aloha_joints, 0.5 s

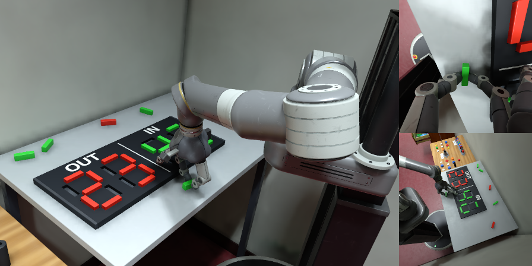R joints -91 81 -73 141 66 80 -37, 347 77 834, -5 -17 -98, 84 -54 5, 10, tips 0 -19 175, 30 117 163, 0 15 177, -30 118 163. Torso joints 795. Camera 154 883 1439, 20 -86 -48, -95 -28 11
[-1.590, 1.422, -1.279, 2.463, 1.144, 1.396, -0.639, 0.07, 0.000, -0.019, 0.175, 0.030, 0.117, 0.163, 0.000, 0.015, 0.177, -0.030, 0.118, 0.163, 0.795]

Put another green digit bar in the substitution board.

[-1.515, 1.369, -1.380, 2.454, 1.009, 1.436, -0.585, 0.00, 0.000, -0.007, 0.171, 0.030, 0.102, 0.173, 0.000, -0.002, 0.171, -0.030, 0.102, 0.173, 0.796]
